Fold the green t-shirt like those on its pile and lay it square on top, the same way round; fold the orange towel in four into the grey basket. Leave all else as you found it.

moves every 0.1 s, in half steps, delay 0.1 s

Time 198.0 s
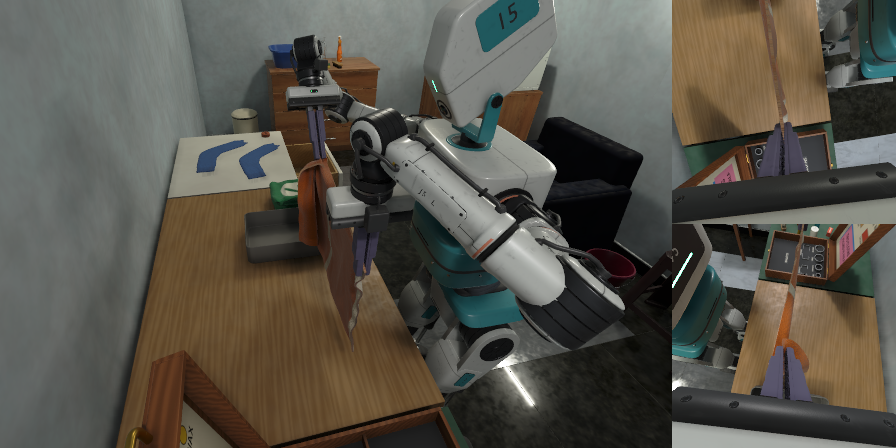C536 R493605466514586451403500474004e505598550 L515615374498600508597500523003e569577323

R499536502513502503500e509484512 L501504498489498497500
R499520502
L501500498
R499500502502500501500
hold
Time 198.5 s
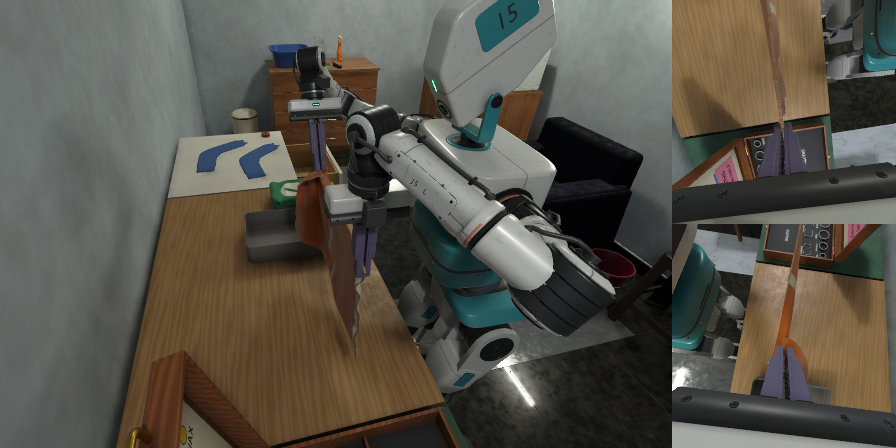C536 R493613466511590458403500475004e506596551 L515616373500600500597500524003e567575325

hold
hold
hold
hold
hold
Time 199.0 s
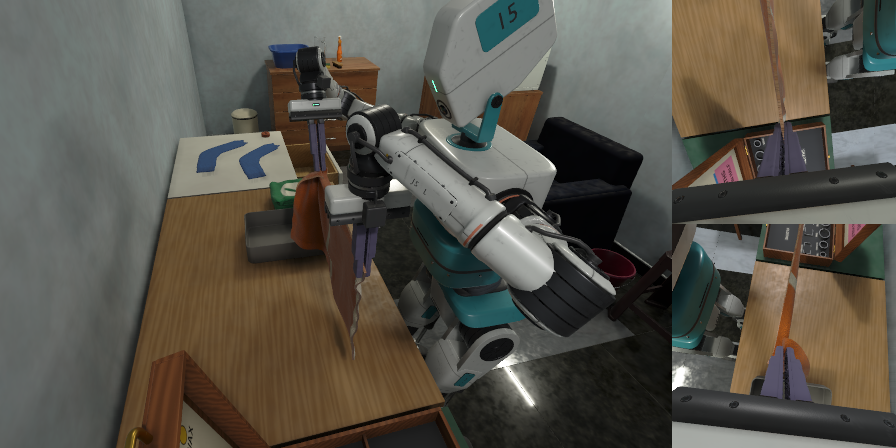C536 R493613466511591459403500475004e506596550 L515616373500600500597500524003e567575325

hold
hold
hold
hold
hold
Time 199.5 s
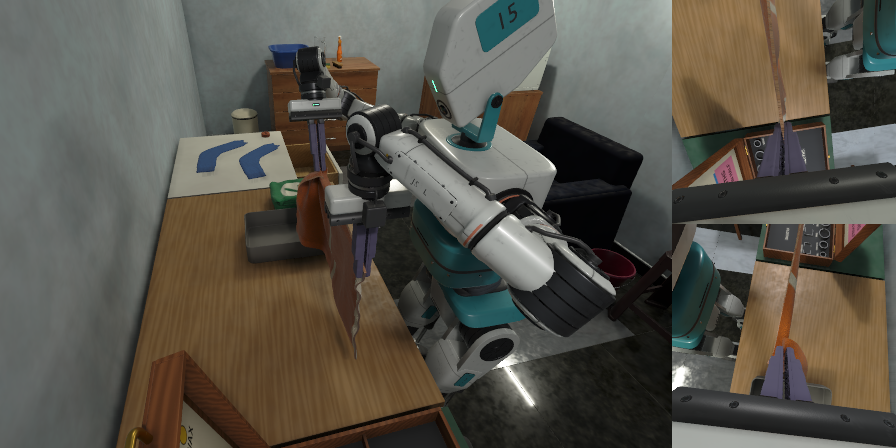C536 R493613466511591459403500475004e506596550 L515616373500600500597500524003e567575325

hold
hold
hold
hold
hold
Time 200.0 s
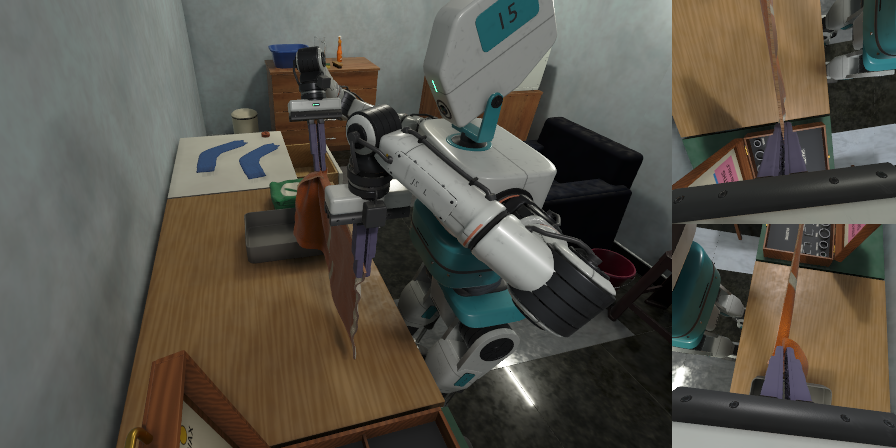C536 R493613466511591459403500475004e506596550 L515616373500600500597500524003e567575325

hold
hold
hold
hold
hold
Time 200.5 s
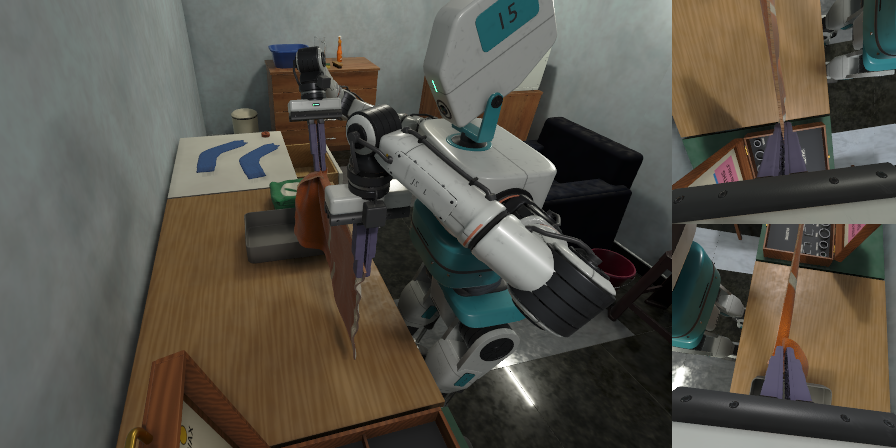C536 R493613466511591459403500475004e506596550 L515616373500600500597500524003e567575325

hold
hold
hold
hold
hold
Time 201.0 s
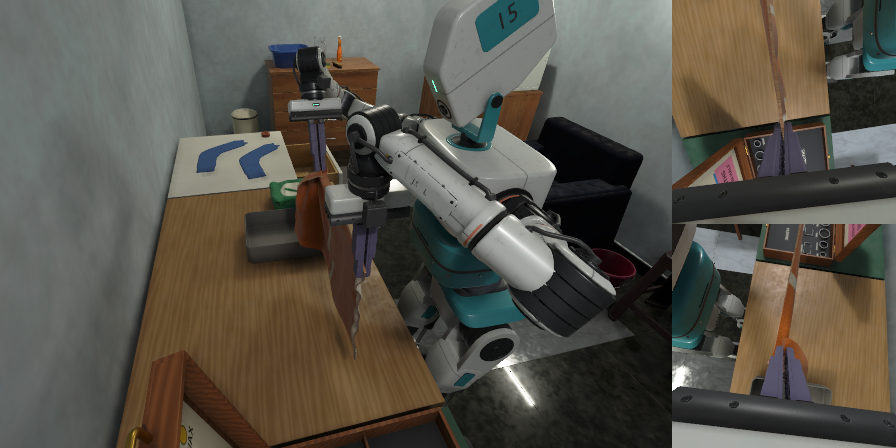C536 R493613466511591459403500475004e506596550 L515616373500600500597500524003e567575325

hold
hold
hold
hold
hold
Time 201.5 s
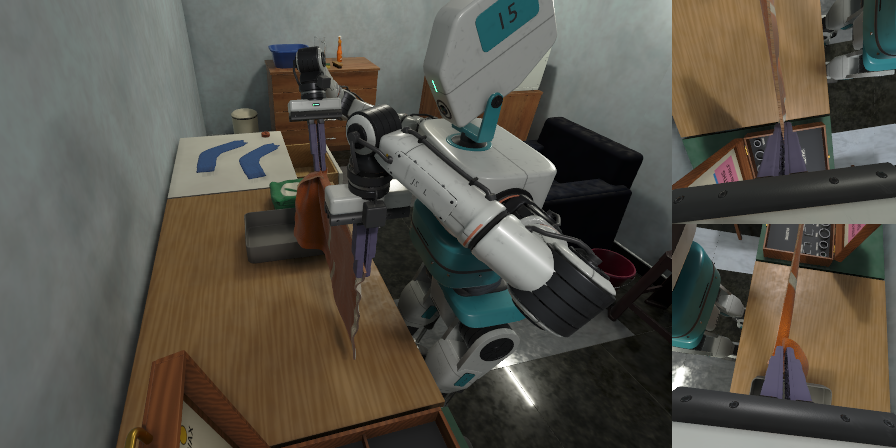C536 R493613466511591459403500475004e506596550 L515616373500600500597500524003e567575325

hold
hold
hold
hold
hold
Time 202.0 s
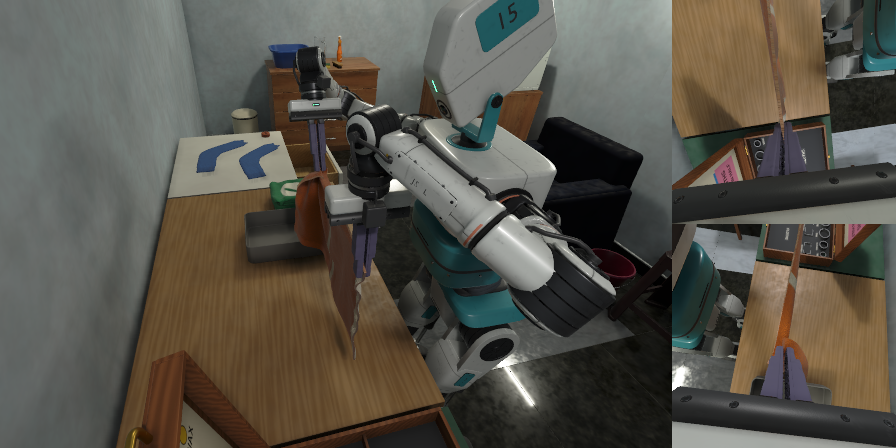C536 R493613466511591459403500475004e506596550 L515616373500600500597500524003e567575325

hold
hold
hold
hold
hold
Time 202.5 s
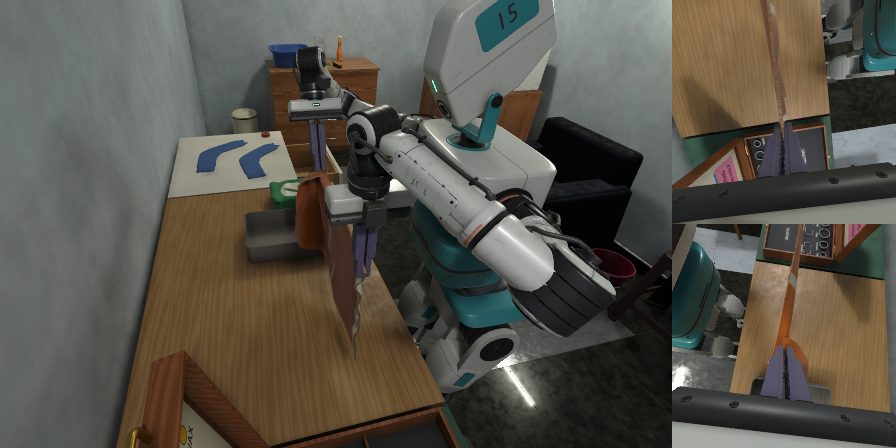C536 R493613466511591459403500475004e506596550 L515616373500600500597500524003e567575325

hold
hold
hold
hold
hold
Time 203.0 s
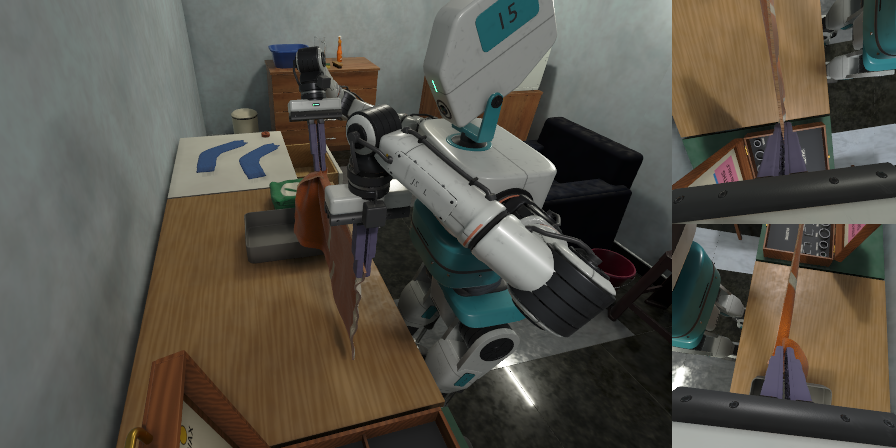C536 R493613466511591459403500475004e506596550 L515616373500600500597500524003e567575325

hold
hold
hold
hold
hold
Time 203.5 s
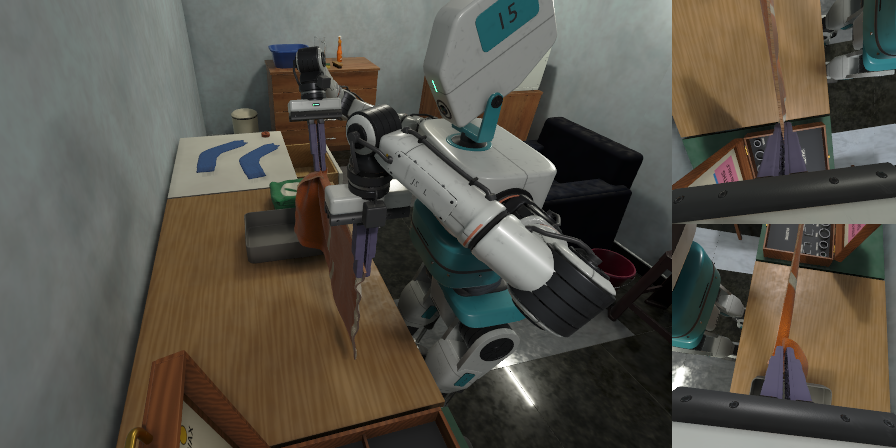C536 R493613466511591459403500475004e506596550 L515616373500600500597500524003e567575325

hold
hold
hold
hold
hold
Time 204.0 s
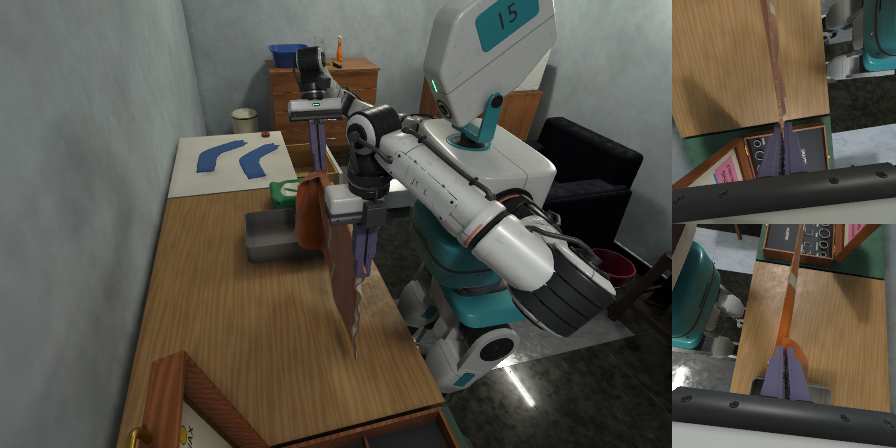C536 R493613466511591459403500475004e506596550 L515616373500600500597500524003e567575325

hold
hold
hold
hold
hold
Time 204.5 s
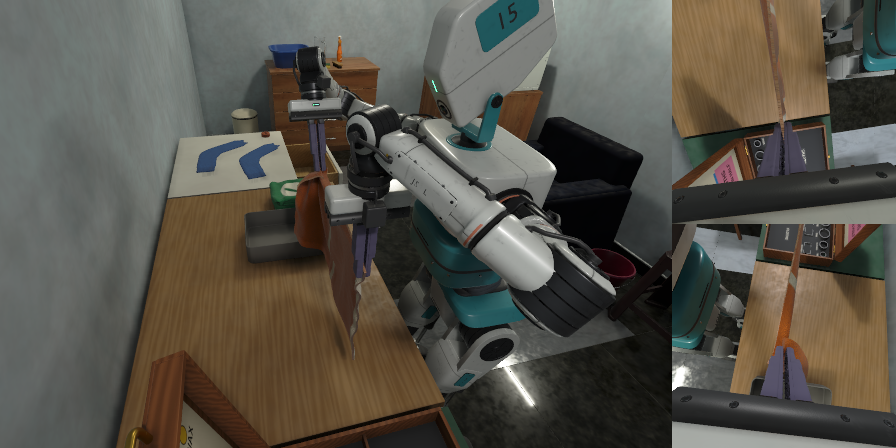C536 R493613466511591459403500475004e506596550 L515616373500600500597500524003e567575325

hold
hold
hold
hold
hold
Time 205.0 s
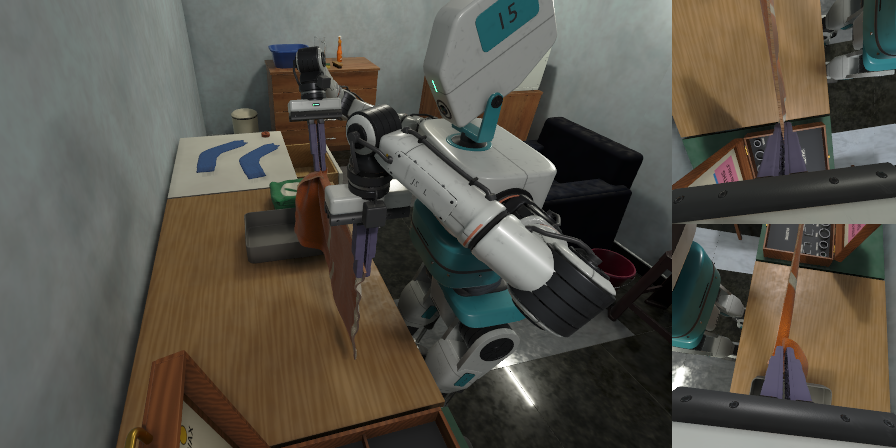C536 R493613466511591459403500475004e506596550 L515616373500600500597500524003e567575325

hold
hold
hold
R500500502502514500500
R500502500504524499500 L502502500
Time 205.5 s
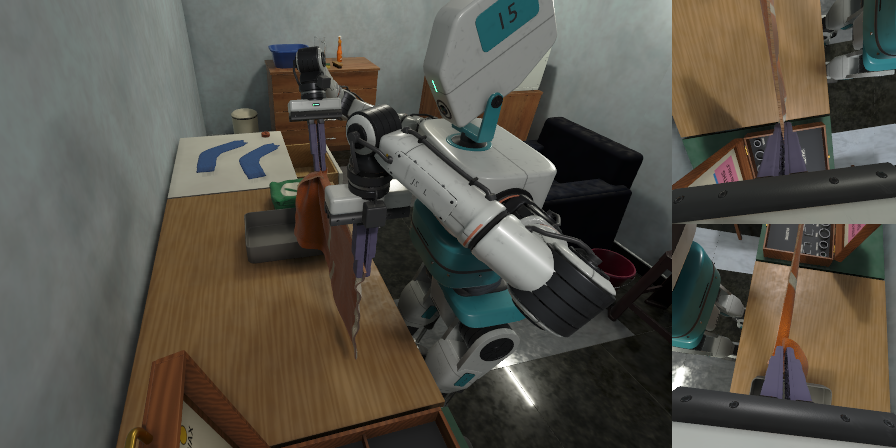C536 R493613466511591459403500475004e506596550 L515616373500600500597500524003e567575325

R500500500506528499500 L504504499
R500500500508530498500 L504504499
R500502500506530501500 L504504499
R500504500506530501500 L504504499
R500502500506530499500 L504504499498498500500
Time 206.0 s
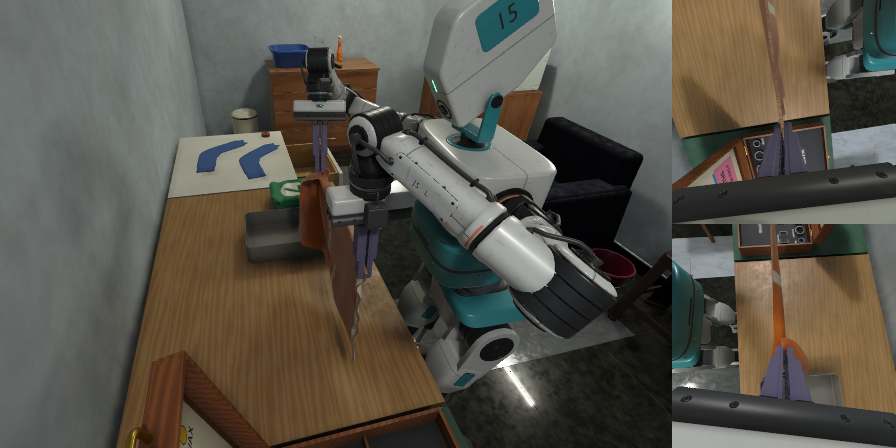C536 R493614465501592462400501500004e507594551 L516617373500600500597500524003e567576325

R500502498506530499500
R500504500506532499500 L502502500500500500500
R500504500506532499500 L504504499
R502502500508532498500 L504504501
R502502501508534498500 L504504499
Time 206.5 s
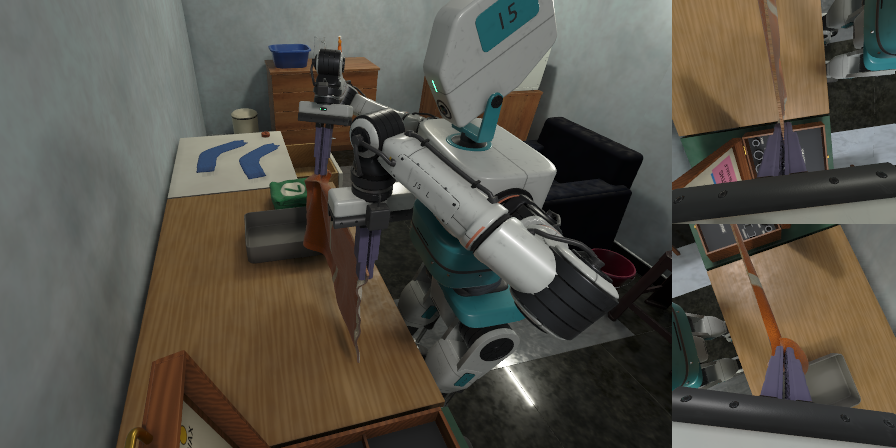C536 R493615465492594468404502529004e507591550 L517618373500600499597500525003e568576324

R500504502506534499500 L504504499
R500504502506532499500e500480492 L502504501
R500504502508532498500 L502504501
R500504502508534498500 L504504499
R501504504506534499500 L504504499
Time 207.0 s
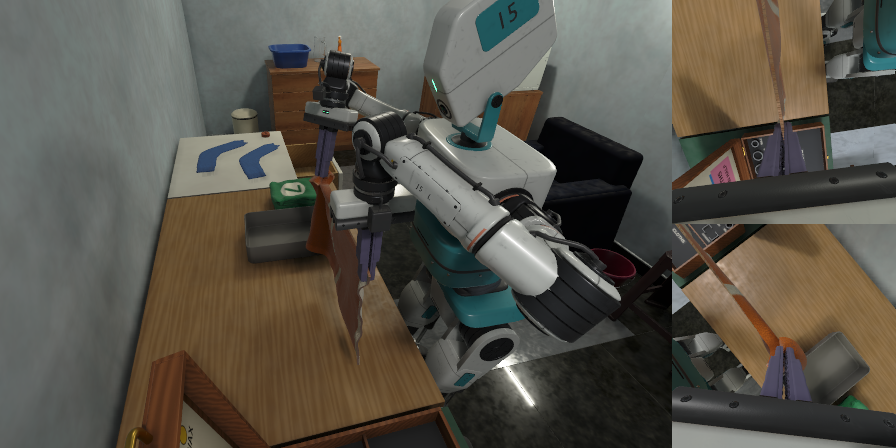C536 R493616465485596477417501556004e506586547 L518619374500600500597500525003e568576324

R500504502503534497500e505476497 L502504500
R501504504501534496500e513466501 L502502501
R501502504501534496500 L504502501
R503504503501534496500 L504504501
R503506503501534494500 L502504500
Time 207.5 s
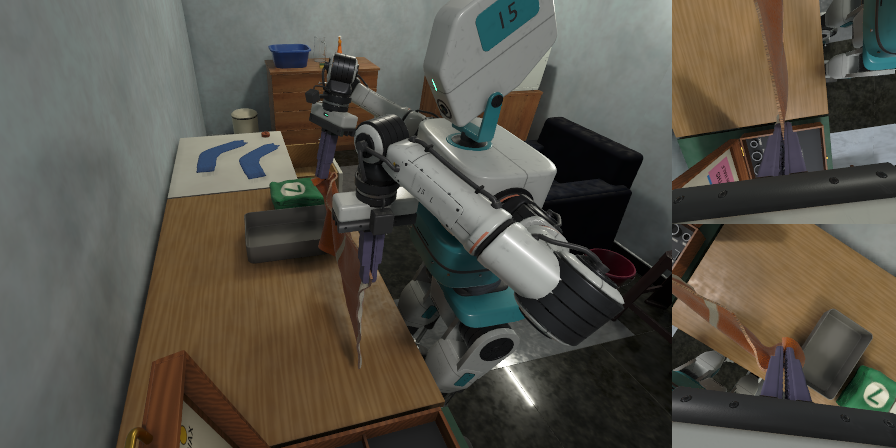C536 R493618466482597486440500580004e507579545 L519620373500600500597500525003e569577323

R501506504502534493500 L502504500
R501504504503534495500 L504504499
R503504503503534495500 L504504499
R503504503501534496500 L504504499
R501504506501534496500e510478498 L504504501
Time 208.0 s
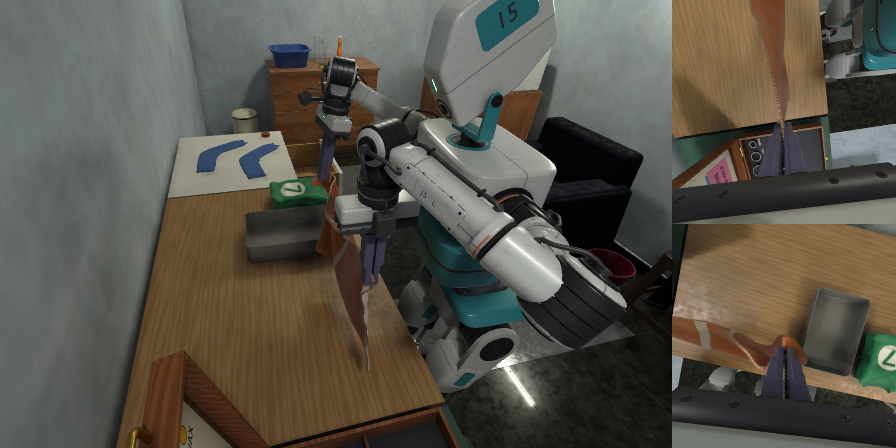C536 R494619467484598493466501594004e507577542 L519621373500600500597500525003e569578323

R501504506501534496500e514470499 L504504501
R503504505501534496500
R501504506503534495500 L502504500
R501506506501534496500 L502504500
R503504503499532496500 L504504499
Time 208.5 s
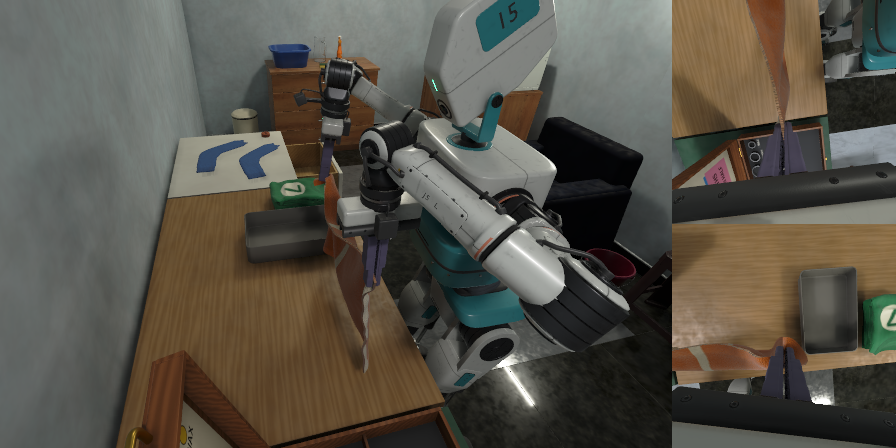C536 R494620469487599500502500600004e508573541 L520622373500600500597500525003e570578322

R503504503499532496500e504490499
R503504503499534496500 L502502501
R503504505497534497500 L502504500
R503504505497534497500 L502504500
R503504505497532497500 L504502499
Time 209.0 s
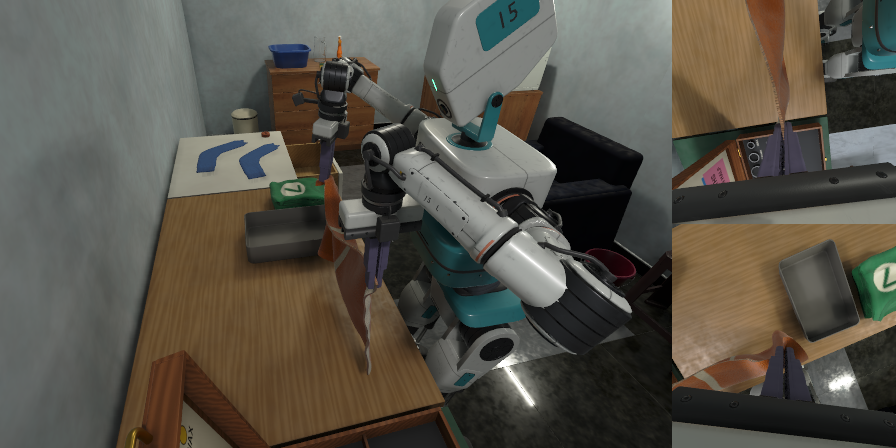C536 R495622470491600502533501594004e509571541 L521623373500600500597500525003e571579322

R503504503498532499500 L504504499
R503504503498532499500
R503504503497532497500 L502502501
R503504505497532497500 L502502501
R503502505499532496500 L502504500
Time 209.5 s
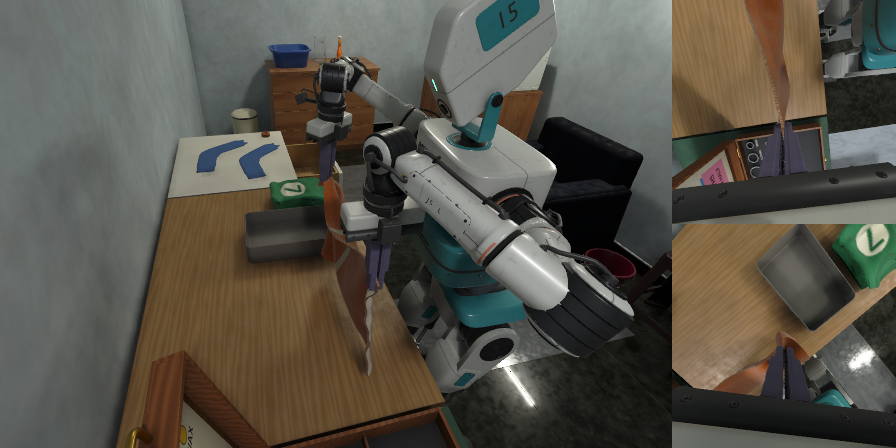C536 R496623471495600502560502580004e510571542 L522624373500600500597500525003e571579322

R505502503499530496500 L502504500
R505504503498530499500 L504502499
R503504503498530499500e508494508 L504502499
R503504503497530497500
R503502503497530497500 L502502500
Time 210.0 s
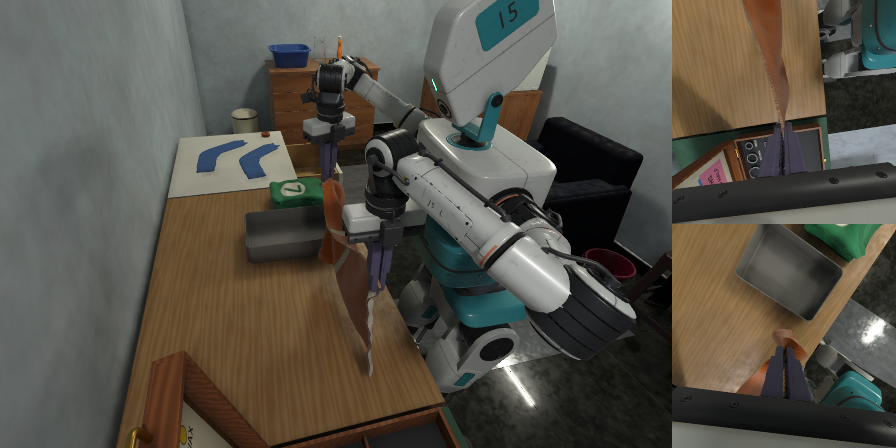C536 R497624472498600501581501559004e511570544 L523625373500600500597500525003e572580321

R505502503498530499500
R505504503500528498500 L502502501
R503504503499526496500 L502502501
R500502502498516499500 L502502500
hold
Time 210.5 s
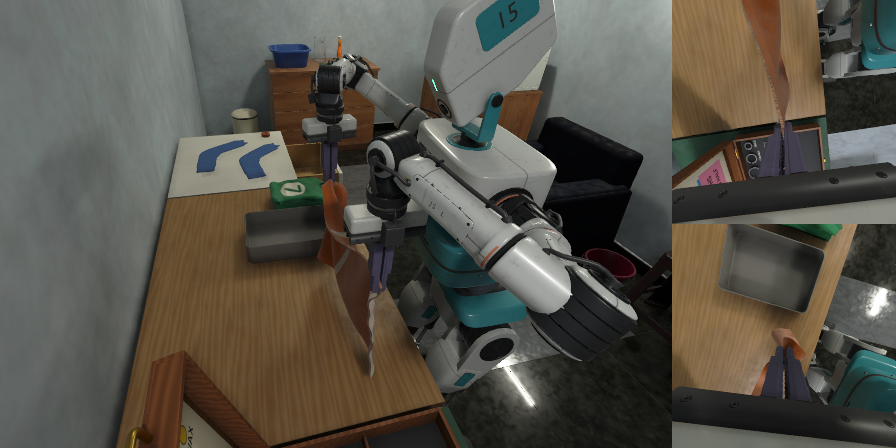C536 R498625473501600500594499534004e512570545 L523625373500600500597500525003e572580321

R500498500500500500500 L500500500
hold
hold
hold
hold
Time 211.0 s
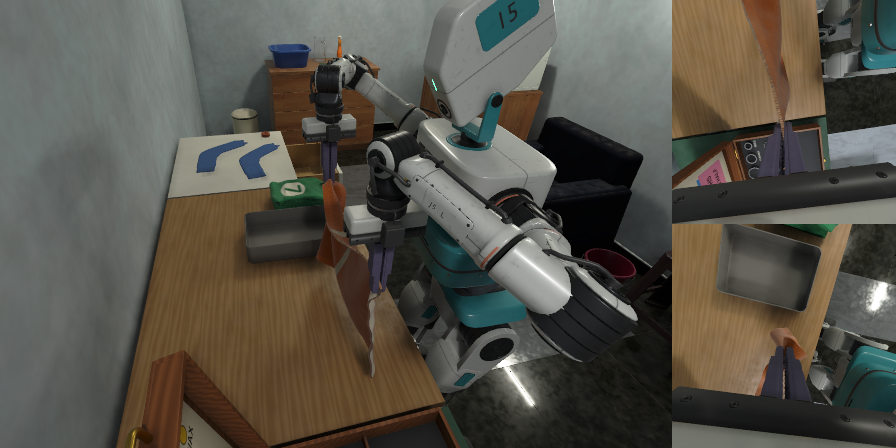C536 R498625473501600499595500533004e512570546 L523625373500600500597500525003e572580321

hold
hold
hold
hold
hold
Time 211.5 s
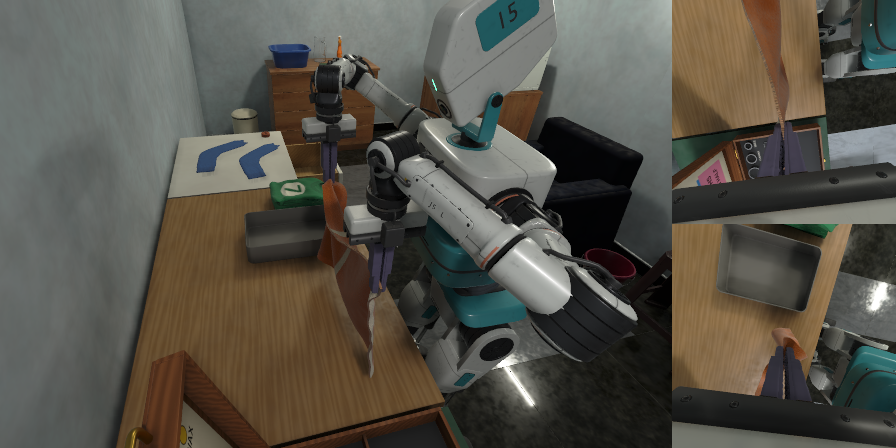C536 R498625473501600499595500533004e512570546 L523625373500600500597500525003e572580321

hold
hold
hold
hold
hold
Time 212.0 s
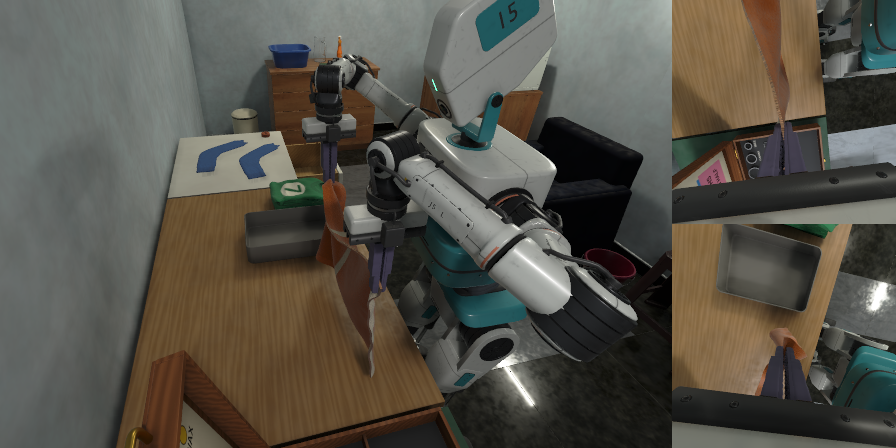C536 R498625473501600499595500533004e512570546 L523625373500600500597500525003e572580321

hold
hold
hold
hold
hold
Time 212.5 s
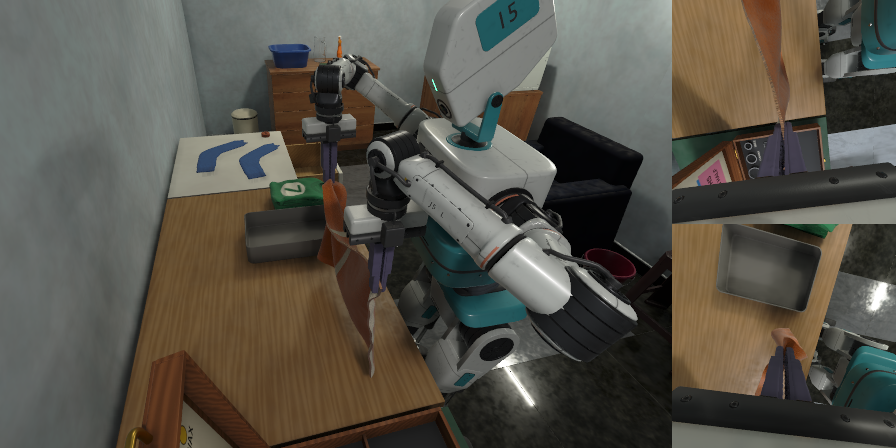C536 R498625473501600499595500533004e512570546 L523625373500600500597500525003e572580321

hold
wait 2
R513506509500502500500 L514506499
R521514518502504501500 L526514498
R514520513 L518520498
R497526503 L497526497
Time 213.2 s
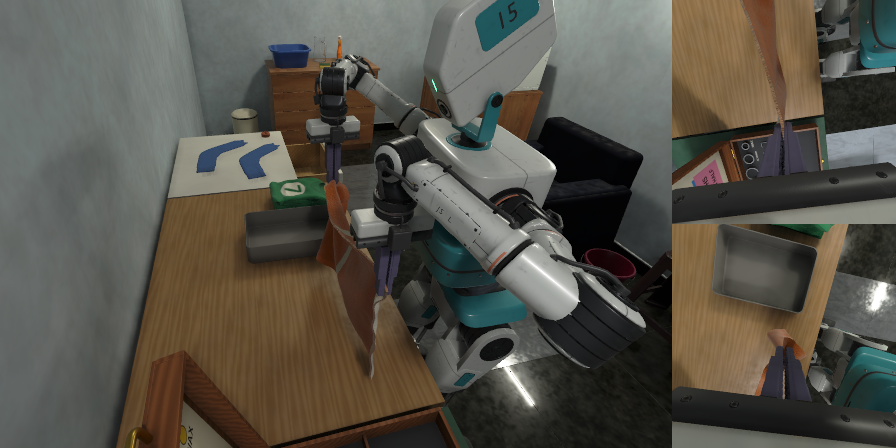C536 R501627475500600500595500531004e513570548 L527627373500600500597501525003e574582320

R479536497 L478534493
R469542493 L469540491
R465542490e487512489 L465542490e490508500
R462538489 L461540491
R458536490 L458536490500500502500
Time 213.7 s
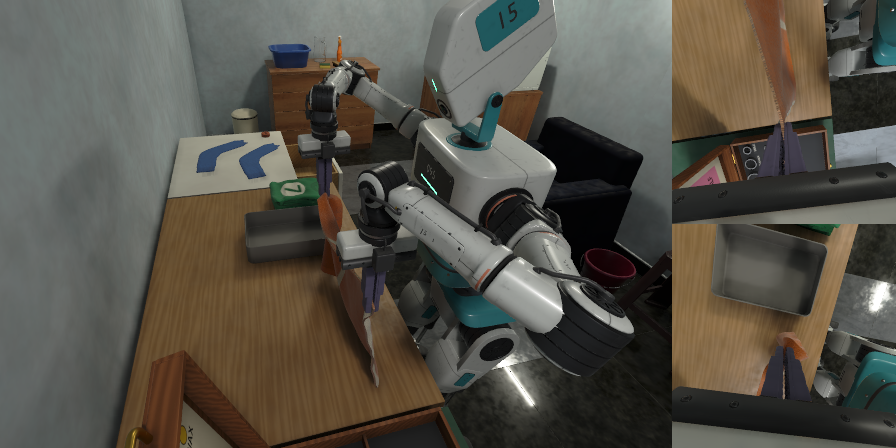C536 R494637474500600501595499531004e510574547 L520638371501600500597499525003e573585319

R456536490 L456534488
R454534489 L453532487
R452532487 L452532487
R450532488 L450534488
R450532488 L450534488
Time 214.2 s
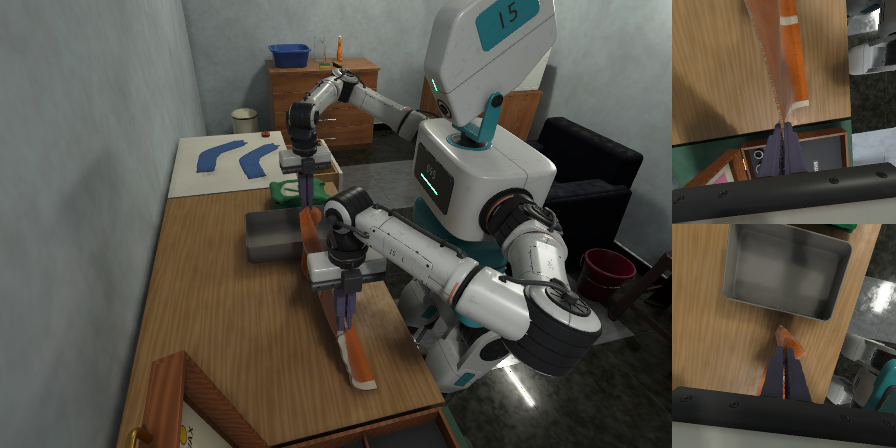C536 R481647470501600501595499531004e506579542 L507647368500600500597500524003e566588321

R449532486 L450532488e476502510
R449532486 L452530487
R450532488 L452530487
R452530487e487512472 L450532488
R452528487e489510472 L450530488
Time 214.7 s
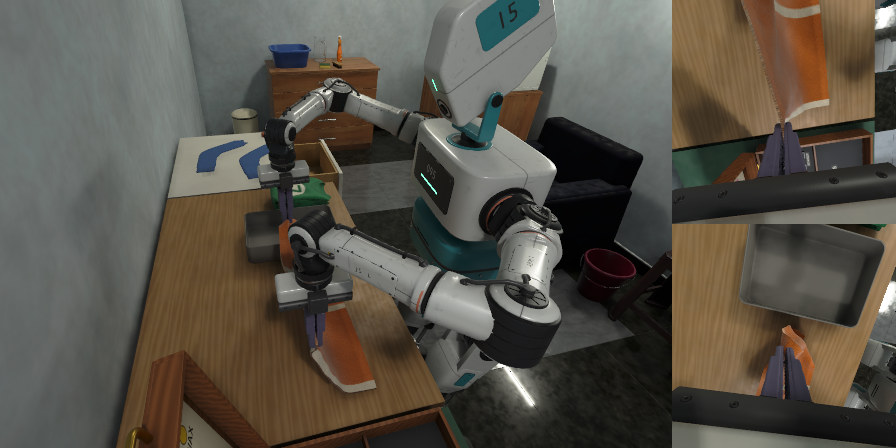C536 R467656467501600501595499531004e501584535 L493656364500600500597500524003e558589325

R452528487 L452528487
R452528489 L453526487
R454526489 L454524489
R456524488 L456524488
R458522488 L458522490
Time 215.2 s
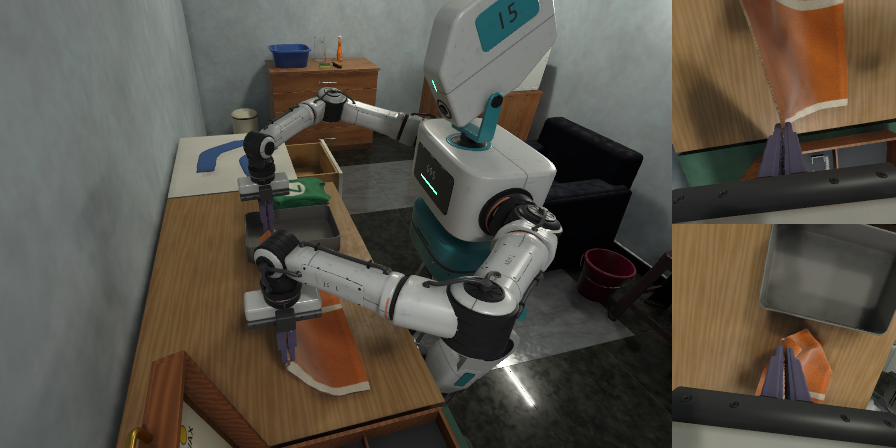C536 R454663464501600501595499531004e497589526 L480664361500600500597500524003e549593330

R460520489 L460520489
R463518491 L463518491e474504521
R467516492 L465516492e478502520
R471514493 L471514493
R483510496 L483510496
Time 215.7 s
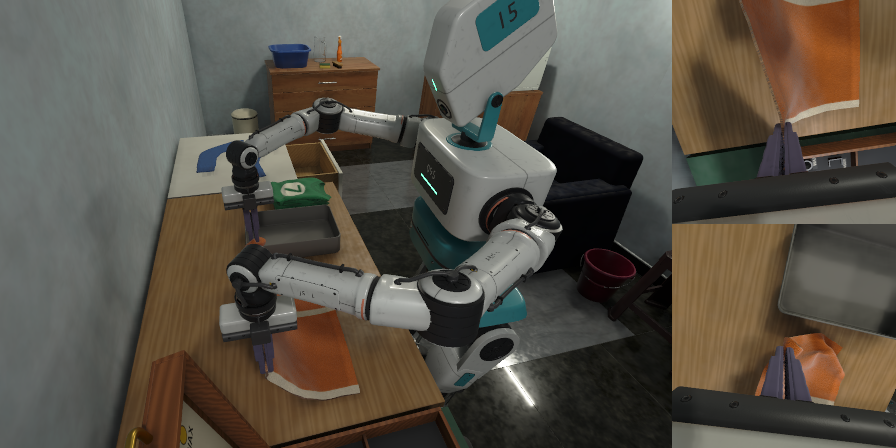C536 R444669461500600500595499531004e495594516 L470669358500600500597500524003e542595335

hold
hold
hold
hold
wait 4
R494512499 L493512496494500499500
